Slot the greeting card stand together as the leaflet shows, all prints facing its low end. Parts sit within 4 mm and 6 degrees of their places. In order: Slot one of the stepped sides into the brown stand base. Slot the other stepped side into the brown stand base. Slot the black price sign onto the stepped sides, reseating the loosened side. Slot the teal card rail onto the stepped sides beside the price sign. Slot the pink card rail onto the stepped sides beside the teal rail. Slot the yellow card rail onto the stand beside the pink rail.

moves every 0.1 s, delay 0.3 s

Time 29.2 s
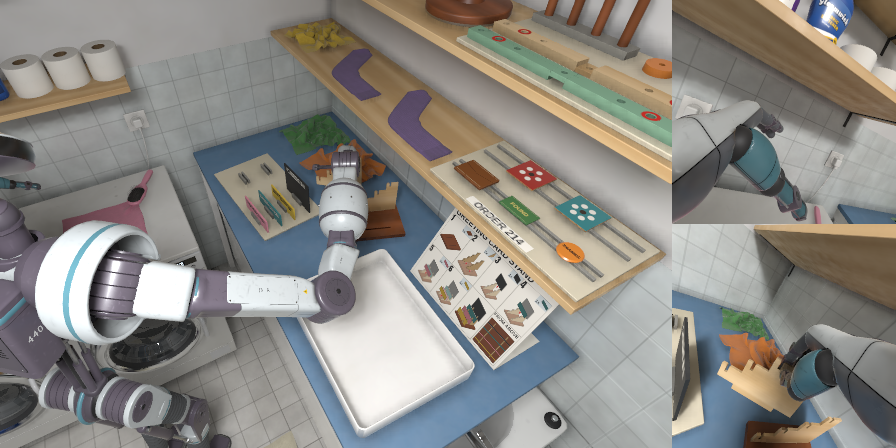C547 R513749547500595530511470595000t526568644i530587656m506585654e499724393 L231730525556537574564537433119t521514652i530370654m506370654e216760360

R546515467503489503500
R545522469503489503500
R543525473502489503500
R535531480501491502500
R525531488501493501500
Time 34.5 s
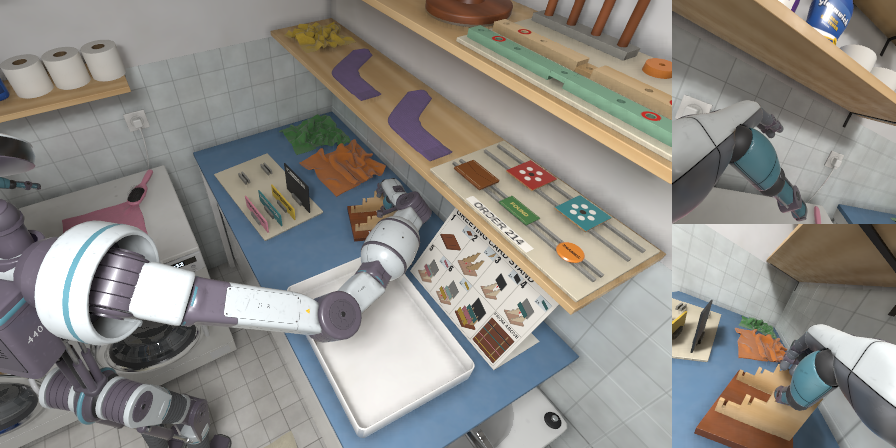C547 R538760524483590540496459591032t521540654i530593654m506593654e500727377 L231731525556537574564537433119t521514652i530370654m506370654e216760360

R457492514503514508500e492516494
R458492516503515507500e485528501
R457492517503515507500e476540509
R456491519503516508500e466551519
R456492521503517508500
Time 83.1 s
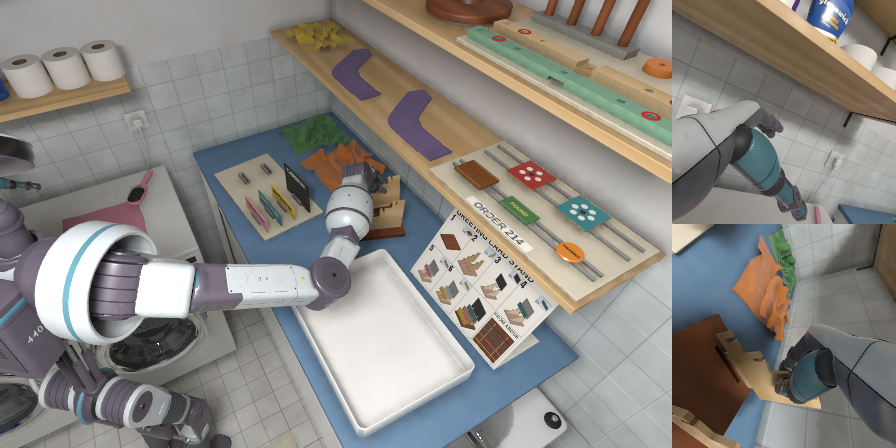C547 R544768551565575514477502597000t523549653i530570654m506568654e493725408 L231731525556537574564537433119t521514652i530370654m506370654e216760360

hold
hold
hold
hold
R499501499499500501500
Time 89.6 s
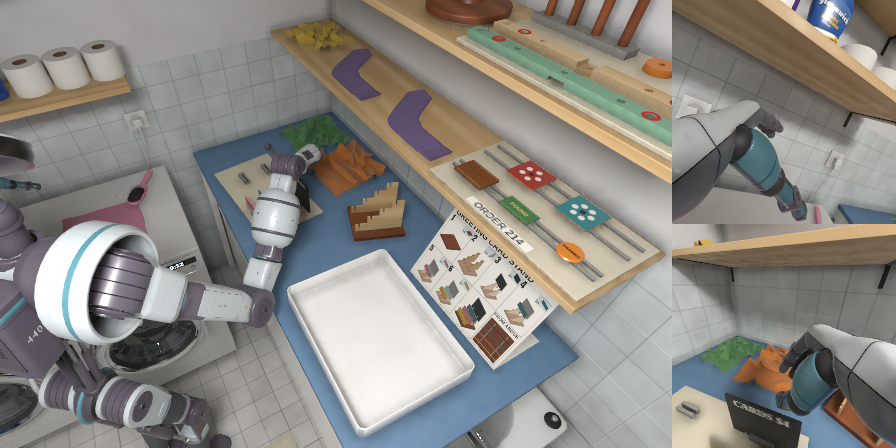C547 R468748558476581554577483561032t517533653i529586655m506586654e433772418 L231731525556538574564537433119t521514652i530370654m506370654e216760360

R501511500
R500506500
hold
hold
hold
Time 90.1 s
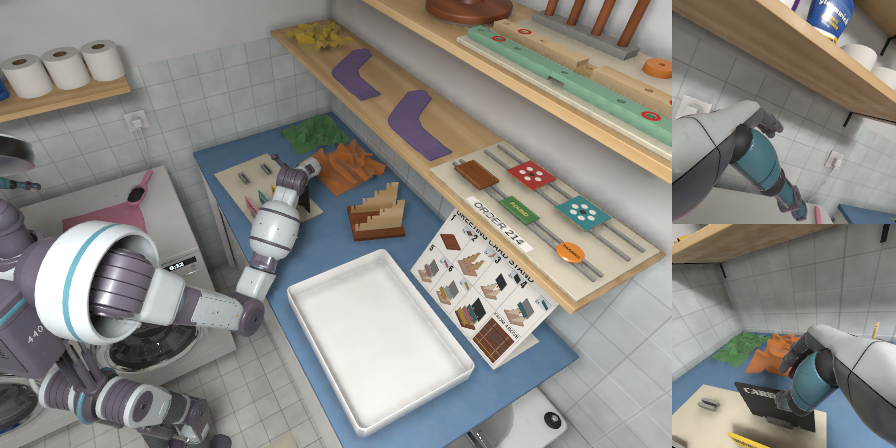C547 R466757558465574557580492560032t517533653i529586655m506586654e429775415 L231731526556538574564537433119t521514652i530370654m506370654e216760360

hold
R501505500
R501512499499499500500
R501525499e507503487
R501533499e515503478
R501537499e512504479
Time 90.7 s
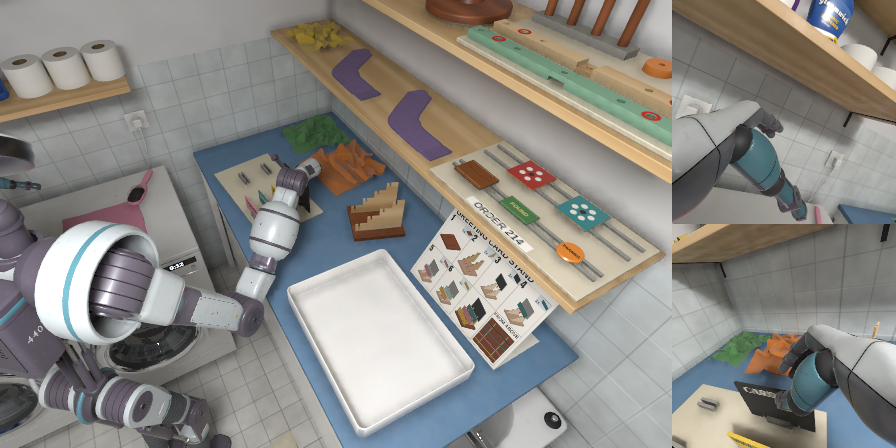C547 R466758557465574557580492560032t517533653i529586655m506586654e429776414 L231731526556537574564537433119t521514652i530370654m506370654e216760360

R500532499
R499524500
R499514501
hold
hold
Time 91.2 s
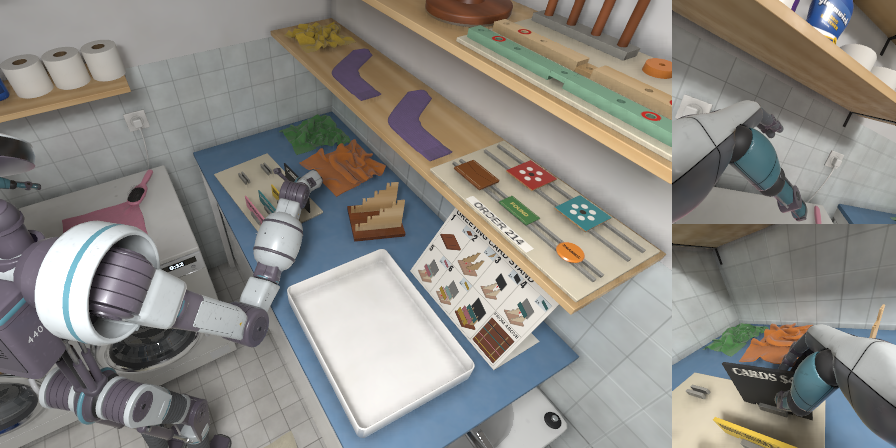C547 R467774557464575556579492560032t517533653i529586655m506586654e433778406 L231731525556538574564537433119t521514652i530370654m506370654e216760360

hold
hold
R500501500t502510500i500492500m500492501
Rt503520498i501489500m500490501
R500500500t503520497i501489499m500489500
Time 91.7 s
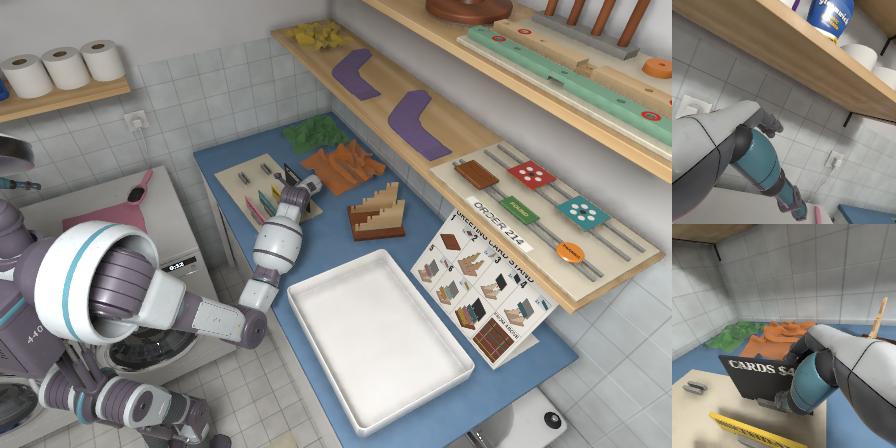C547 R467777557464574557579492560032t517533653i529586655m506586654e432778406 L231731525556537574564537433119t521514652i530370654m506370654e216760360

Rt502513498i500487498m500487498
Rt501507499i499486497m500489498
Rt502510498i499486496m501490497
Rt504516495i500486495m501488495
Rt505522492m501485492
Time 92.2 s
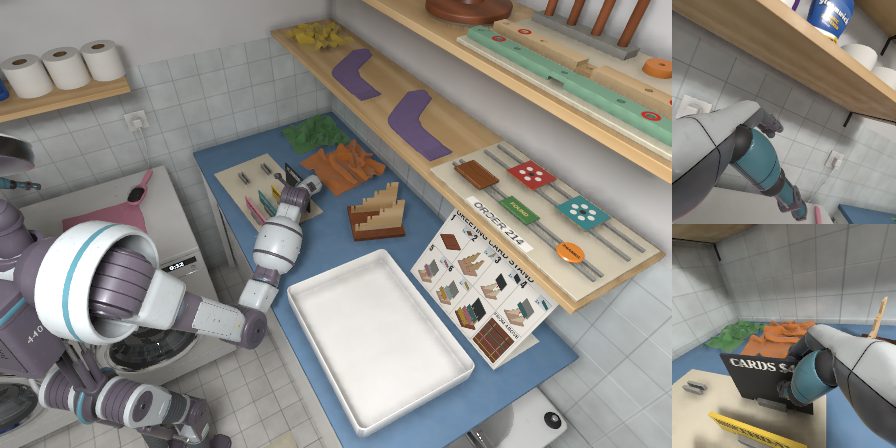C547 R466777557464574556579492560002t519550652i530573655m505572655e432778406 L231731526556537574564537433119t521514652i530370654m506370654e216760360

Rt506525490m501483490
Rt506528488m501483490
Rt507531486
hold
R500499500
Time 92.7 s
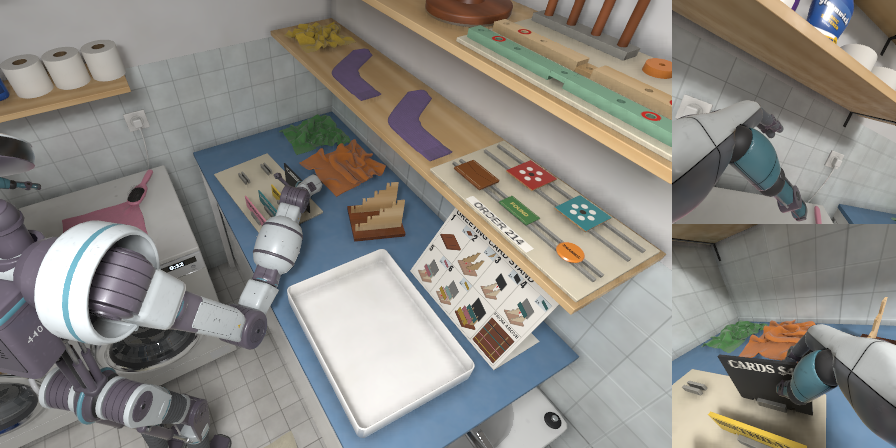C547 R466777557464574556579492560000t521549653i531571655m506568654e432778406 L231731526556538574564537433119t521514652i530370654m506370654e216760360

R500492500
R500484500
R500478499
R499478499500500500500
R499483499
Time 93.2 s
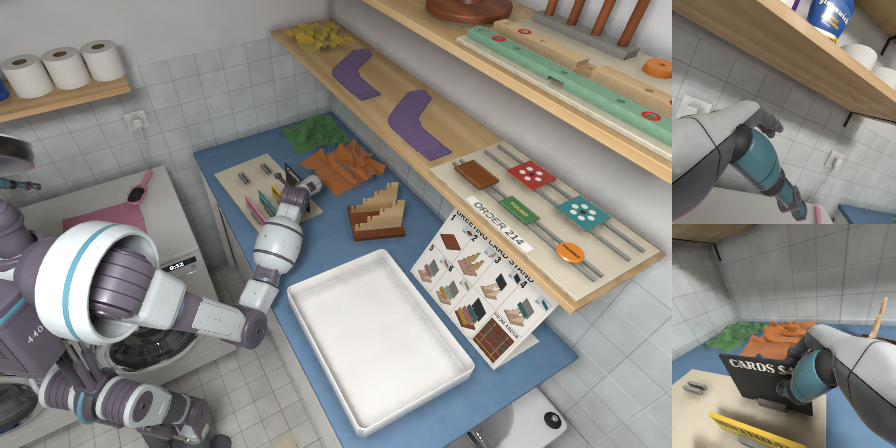C547 R467775557464574557579492560000t521550653i531571655m504568654e433777407 L231731526556538574564537433119t521514652i530370654m506370654e216760360

R500490500
hold
hold
hold
R500499500
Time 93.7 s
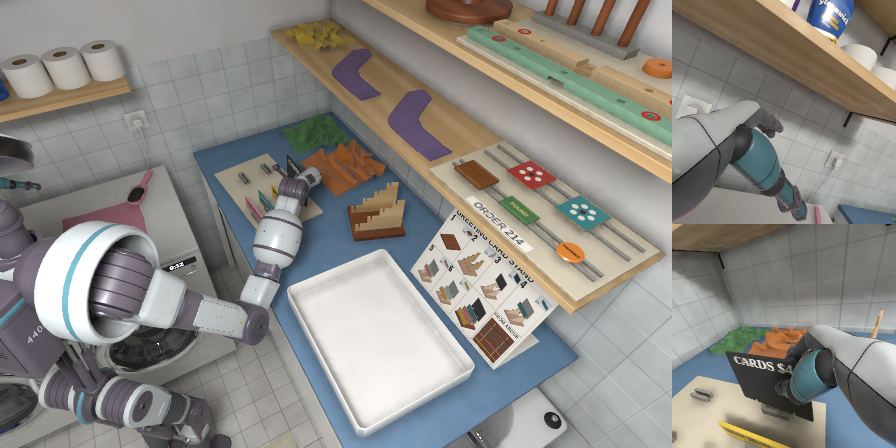C547 R466767557465575556579492560000t522550653i531573655m504567653e434776409 L231731525556538574564537433119t521514652i530370654m506370654e216760360

hold
hold
R500492500
R502482500499501499500
R511467498498503498500
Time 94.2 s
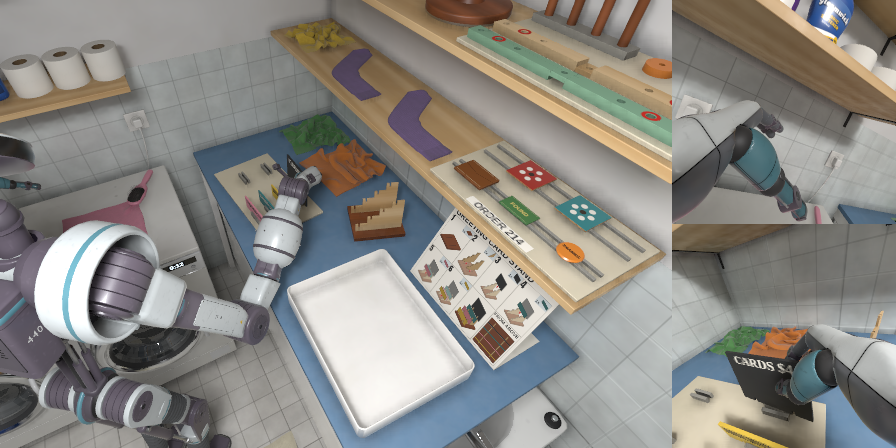C547 R466767557465575556579492560000t522550653i531573655m504567653e434776409 L231731526556537574564537433119t521514652i530370654m506370654e216760360

R522461495496504497500
R535462492495504497500
R545471489494505497500
R551479487495505497500
R552482486497506498500
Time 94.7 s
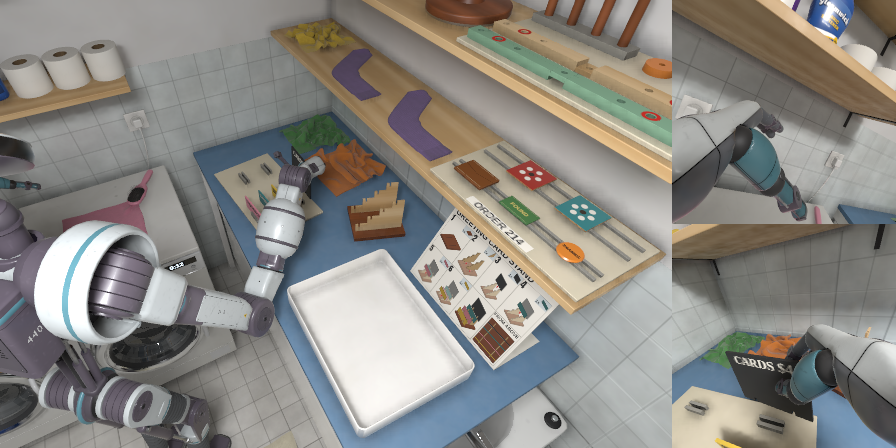C547 R475752555470578555582492557000t522550653i531573655m504567653e440771415 L231731526556537574564537433119t521514652i530370654m506370654e216760360

R552485484498507498500
R552486483500507498500e524488494
R552488482502507498500
R553488481504507498500
R552488481505508499500
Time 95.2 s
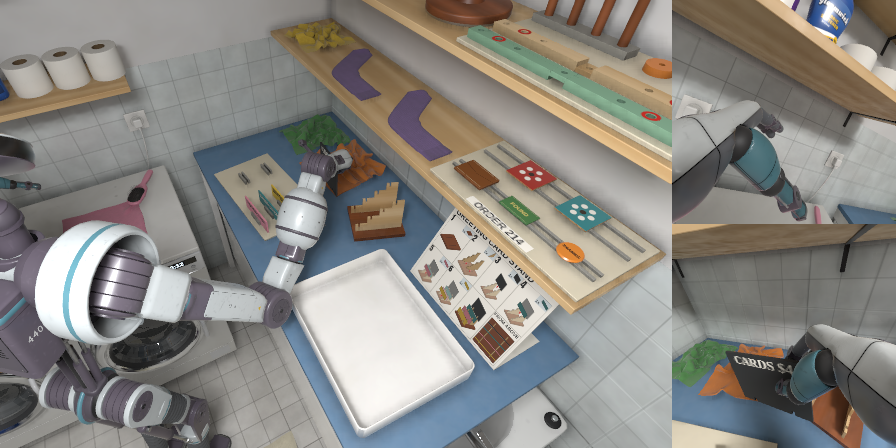C547 R502743548479582553587491548000t522550653i531573655m504567653e453763416 L231731526556537574564537433119t521514652i530370654m506370654e216760360

R551487481506508499500
R550487480508507499500
R550487479509507499500
R550486478508507499500
R549486478507506499500
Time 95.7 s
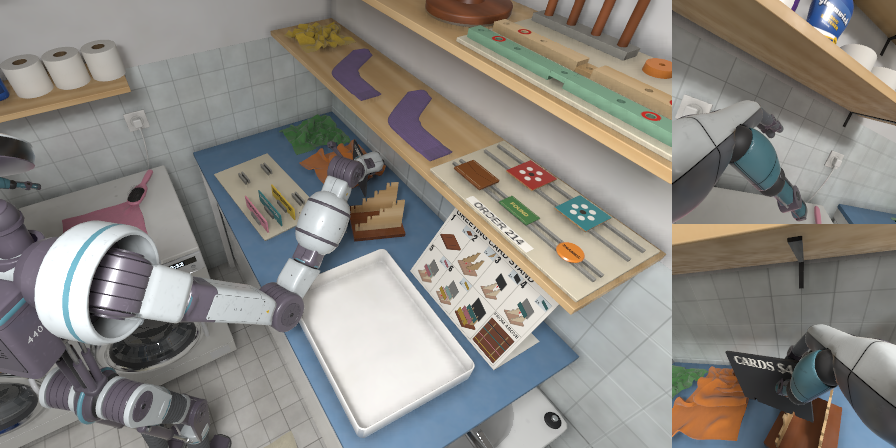C547 R530736539487577563592486536000t522550653i531573655m504567653e461760411 L231731526556537574564537433119t521514652i530370654m506370654e216760360

R544493480
R534502484
R520509491
R507513496
R500510500
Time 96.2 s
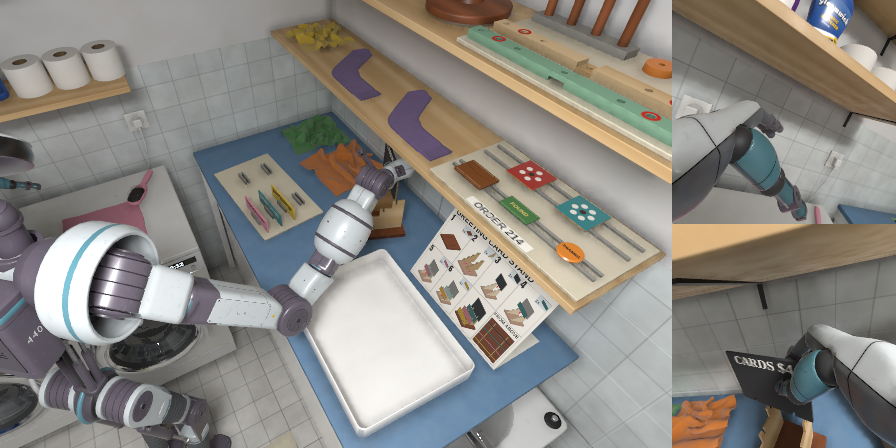C547 R553732529493571570595483527000t522550653i531573655m504567653e468757407 L231731525556537574564537433119t521514652i530370654m506370654e216760360

R499505500
hold
hold
hold
hold
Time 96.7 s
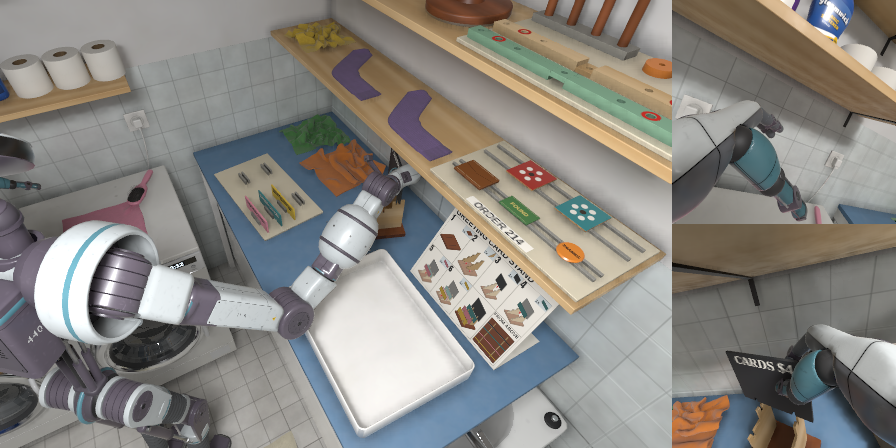C547 R555736528493571570595483527000t522550653i531573655m504567653e468758405 L231731526556537574564537433119t521514652i530370654m506370654e216760360

hold
hold
hold
R499499501
hold
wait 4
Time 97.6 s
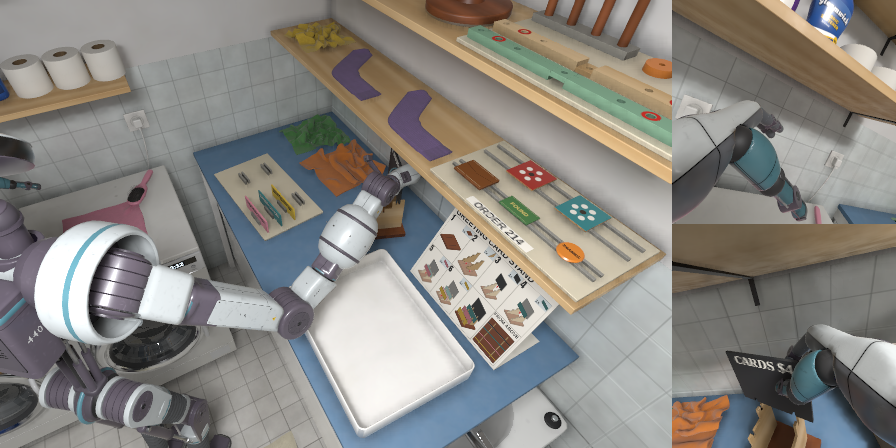C547 R555736529493571570595483527000t522550653i531573655m504567653e468758406 L231731526556538574564537433119t521514652i530370654m506370654e216760360

hold
R500501499501500499500
R500503498
R500505497500499499500
R500504497
R500505499
R500506500
R500506500
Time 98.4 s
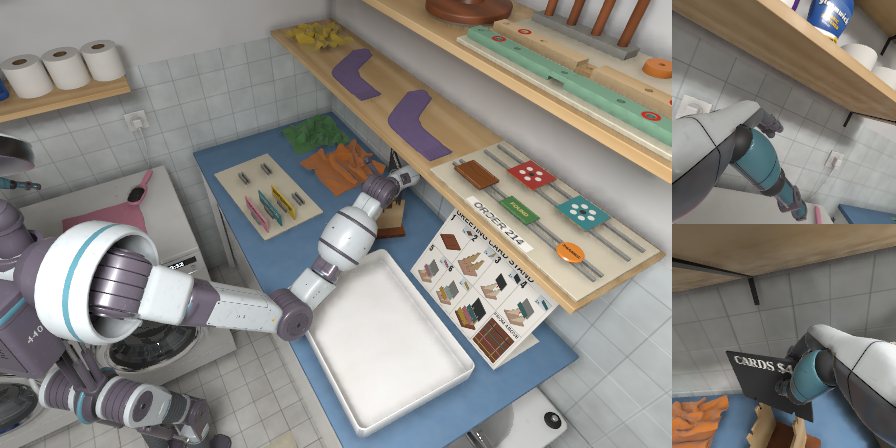C547 R555737528494571571594481527000t522550653i531573655m504567653e467758405 L231731526556538574564537433119t521514652i530370654m506370654e216760360

R500505500
R500504500
R500504500
R500505500
R499504500
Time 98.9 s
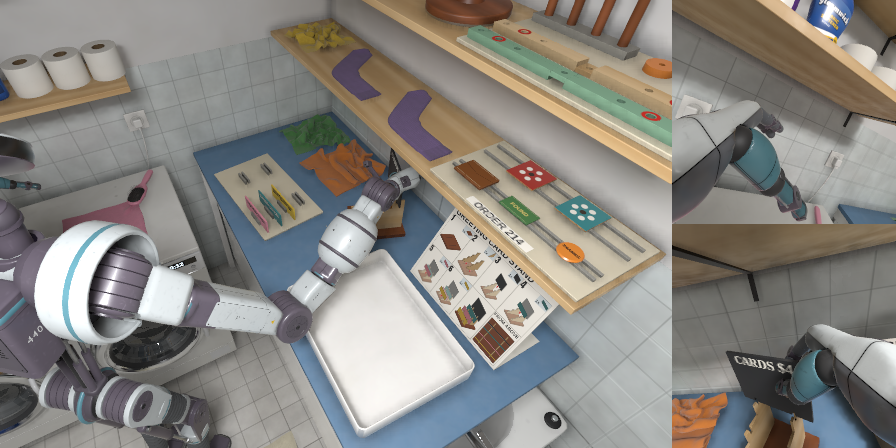C547 R555740528493571570594481528000t522550653i531573655m504567653e467759404 L231731526556538574564537433119t521514652i530370654m506370654e216760360

hold
hold
hold
hold
R501501500
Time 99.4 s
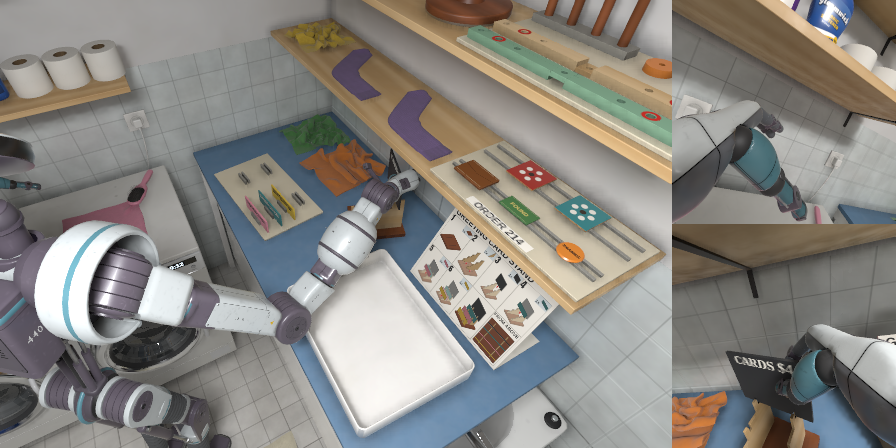C547 R555742528493571570594481528000t522550653i531573655m504567653e466760403 L231731526556537574564537433119t521514652i530370654m506370654e216760360

R500503500
R500505500
R500506499
R500506499
R500505500
R500505500
R500507500
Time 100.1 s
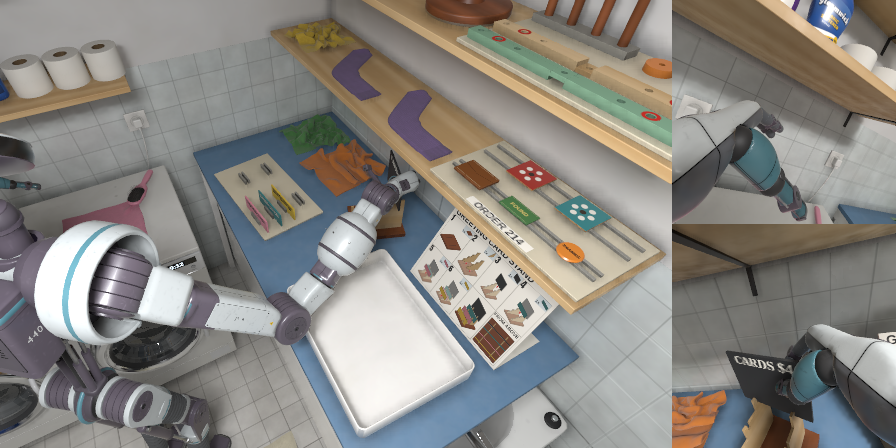C547 R555744528493571570594481528000t522550653i531573655m504566653e465761403 L231731526556538574564537433119t521514652i530370654m506370654e216760360

R500507500
R500505500501500500500
R500505500
hold
hold
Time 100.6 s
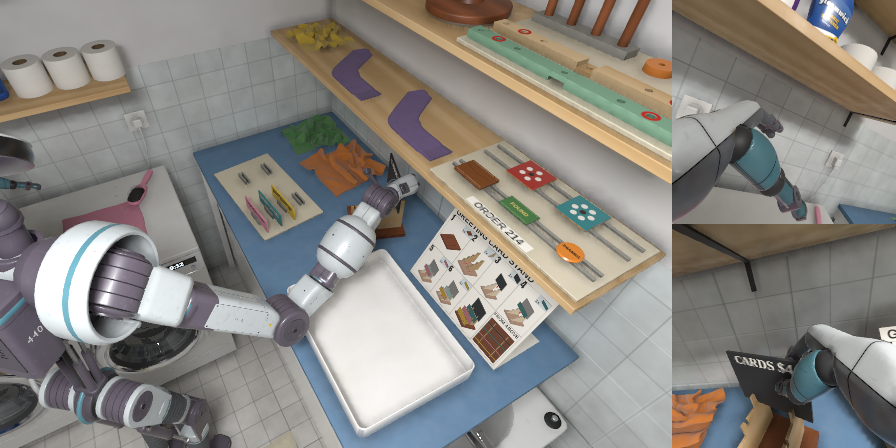C547 R555747528493571570594481528000t523550653i531573655m504566653e465762402 L231731526556538574564537433119t521514652i530370654m506370654e216760360

hold
Rt498495501i500494498m501501500
Rt497485500i500509500m499510499
Rt498487499i499509500m500510499
Rt499488498i498509500m499510499
Rt499493500i499509500m500512501
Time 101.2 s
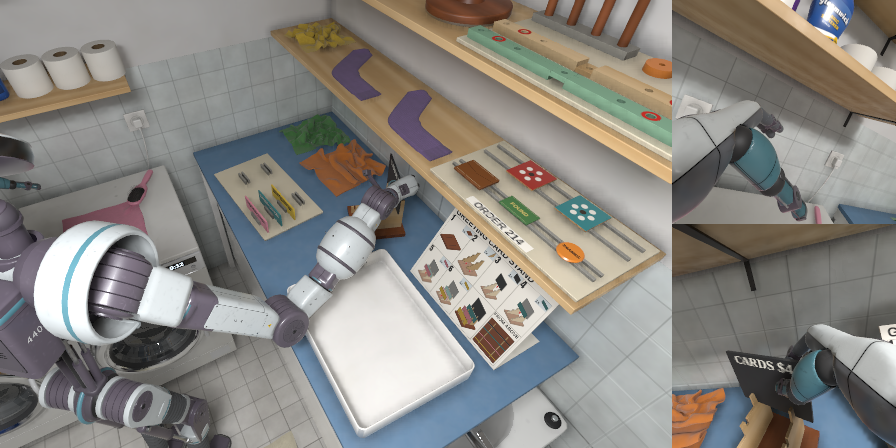C547 R555748528493570571594481528002t523547653i531572655m504567653e464762402 L231731525556538574564537433119t521514652i530370654m506370654e216760360

Rt499498501i500505500m501512502
Rt499501501i500502500
Rm502504502
hold
hold
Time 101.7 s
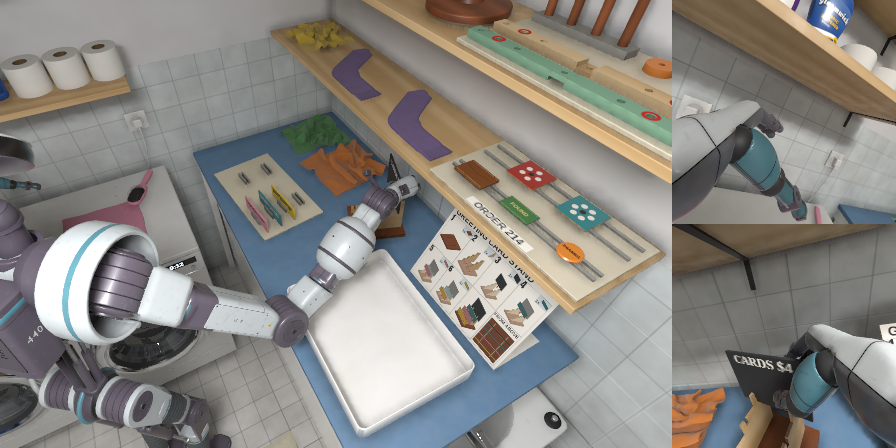C547 R555748528493570571594481528032t520534653i530586655m504586653e464762402 L231731525556537574564537433119t521514652i530370654m506370654e216760360

R500493497
R501483493
R502468487
R501457483e516490493
R497451480
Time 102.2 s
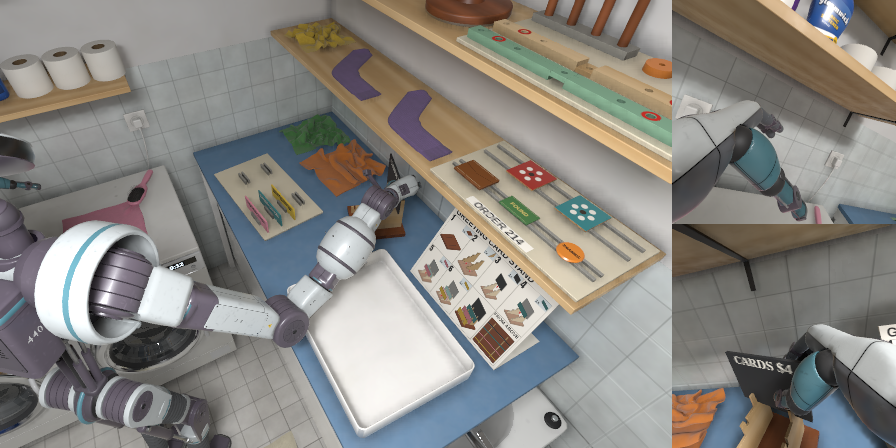C547 R555746527493570571594481528031t520535653i530585655m506588655e464762402 L231731526556538574564537433119t521514652i530370654m506370654e216760360

R489456480
R472474487
R455495497498499500500
R447512506495498499500
R447517512491497498500
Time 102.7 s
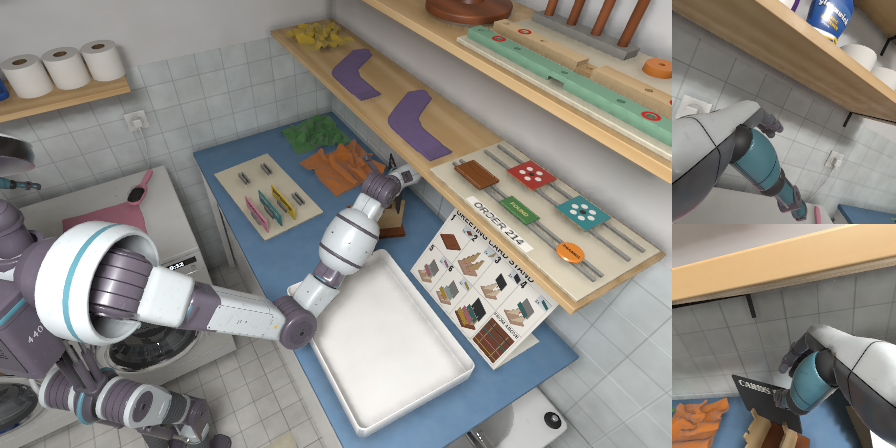C547 R553725518494570571594481527031t520535653i530585655m506588655e470758399 L231730525556537574564537433119t521514652i530370654m506370654e216760360

R449521515488496498500
R450521517487496498500
R450521518487496498500
R449521518487495498500
R449520518486495497500
